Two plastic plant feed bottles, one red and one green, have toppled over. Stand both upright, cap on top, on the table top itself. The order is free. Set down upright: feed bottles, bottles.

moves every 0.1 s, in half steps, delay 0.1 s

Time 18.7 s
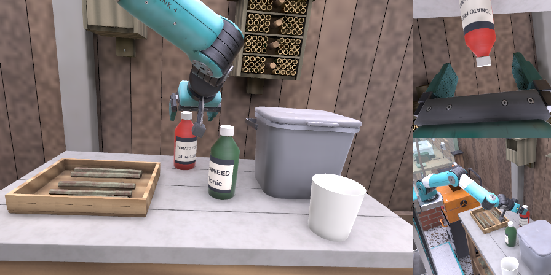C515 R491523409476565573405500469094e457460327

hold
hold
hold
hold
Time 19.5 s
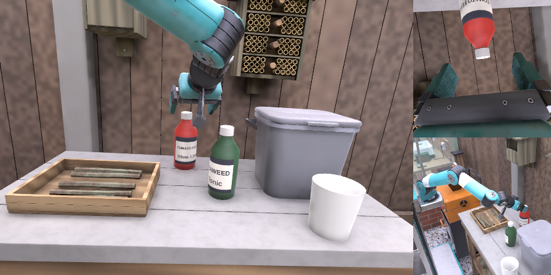C515 R491521409476565572405500469094e457460327

hold
hold
hold
hold
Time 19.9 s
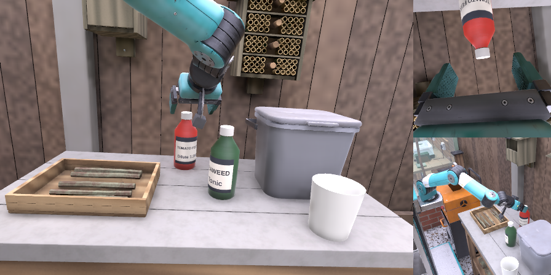C515 R491521409476565572405500469094e457460327

done
